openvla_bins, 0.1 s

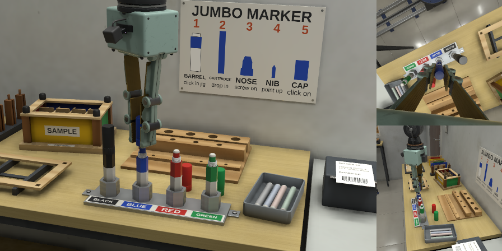R -91 13 1029, -3 94 33, -67 -26 70, 23. Camera 508, 2 -94 -33

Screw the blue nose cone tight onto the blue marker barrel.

128 131 129 128 128 128 1
